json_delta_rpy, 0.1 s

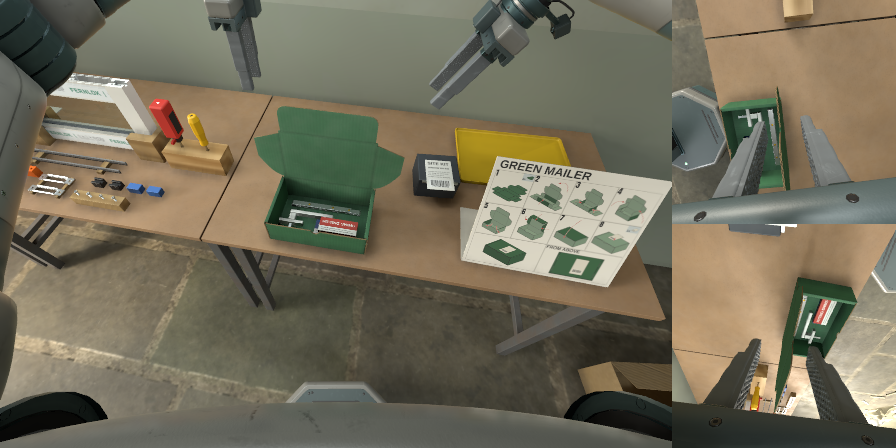R 698 -207 367, 6 50 -87, -99 14 1, 54. L 756 184 363, -1 0 -100, 99 -15 -1, 40. Base. Head 0 56. Camera 126 3 738, 56 0 -83, 0 -100 0

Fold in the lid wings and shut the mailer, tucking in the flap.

{"right": {"position": {"x": 0.3, "y": 0.3, "z": -0.2}}, "base": {"forward": -5.3, "left": 12.7, "turn_left": -0.6}}
